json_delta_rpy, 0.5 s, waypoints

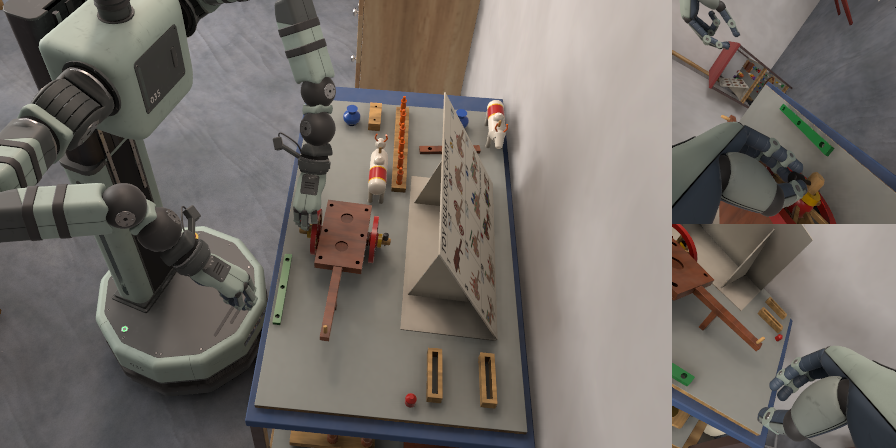R 469 -334 184, 8 0 -100, 99 8 8, 18, tips 13 24 105, 19 55 106, 5 54 106, -9 33 55. L 467 -62 97, 0 1 -100, -25 97 1, 6, tips 12 -28 104, 20 -45 106, 5 -47 105, -8 -35 51. Base. Camera 859 -834 1171, -24 58 -78, 92 40 2

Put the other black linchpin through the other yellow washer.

{"right": {"position": {"x": 0.1, "y": 0.0, "z": 0.0}, "grip": 0.23, "thumb": {"thumb_x": 0.2, "thumb_y": 0.1, "thumb_z": 0.0}, "index": {"index_x": 0.0, "index_y": 0.1, "index_z": 0.0}, "middle": {"middle_x": -0.8, "middle_y": -0.8, "middle_z": 0.0}, "ring": {"ring_x": 0.0, "ring_y": 0.0, "ring_z": 0.1}}, "left": {"position": {"x": 0.7, "y": 0.0, "z": -10.7}, "rotation": {"roll": 0.0, "pitch": -0.1, "yaw": 0.0}, "grip": 0.00, "thumb": {"thumb_x": 0.5, "thumb_y": -2.8, "thumb_z": -0.8}, "index": {"index_x": -0.4, "index_y": 1.4, "index_z": -0.5}, "middle": {"middle_x": -0.1, "middle_y": 1.8, "middle_z": -0.8}, "ring": {"ring_x": 0.0, "ring_y": 0.0, "ring_z": -0.1}}, "base": {"forward": 0.0, "left": -0.1, "turn_left": 0.0}}
